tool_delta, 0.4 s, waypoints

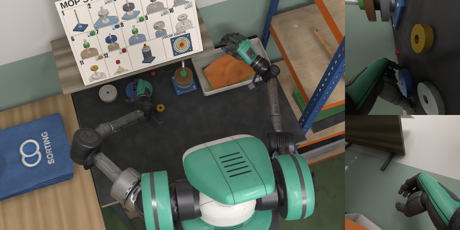R 146 1575 1011, -78 34 53, -24 -94 24, 20, tips 15 29 124, 21 64 125, 4 65 125, -12 64 122, -28 67 109. L -225 1695 876, -64 65 40, -53 0 -85, 68, tips 15 10 124, 15 -103 124, 6 -43 74, -10 -40 66, -22 -39 59. Base. Camera 1709, -4 91 41, 100 4 0

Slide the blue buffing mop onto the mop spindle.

R500500500t500500500i500500500m500500500r500500500l500500500 L500500501500499500490t500492501i500509501m500500500r500500499l500500500 B500500500
